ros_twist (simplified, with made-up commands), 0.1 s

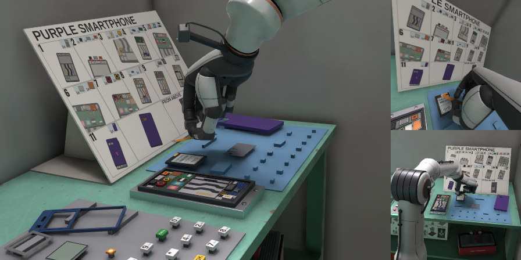R 697 -89 812, 15 13 -98, 73 -69 2, 0, tips 25 54 154, 26 79 157, 9 62 100, -14 58 89, -31 56 81. Base. Camera 281 654 1098, 47 -83 -30, -88 -47 -5

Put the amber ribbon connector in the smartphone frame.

twist: {linear: {x: -0.057, y: 0.069, z: -0.001}, angular: {x: -0.02, y: 0.00, z: -0.71}}
gripper: {position: 0.000}
thumb: {thumb_x: 0.000, thumb_y: 0.000, thumb_z: 0.000}
index: {index_x: 0.000, index_y: 0.000, index_z: 0.000}
middle: {middle_x: 0.000, middle_y: 0.000, middle_z: 0.000}
ring: {ring_x: 0.000, ring_y: 0.000, ring_z: 0.000}
little: {little_x: 0.000, little_y: 0.000, little_z: 0.000}
cmd_vel: {linear: {x: 0.000, y: 0.000}, angular: {z: 0.00}}
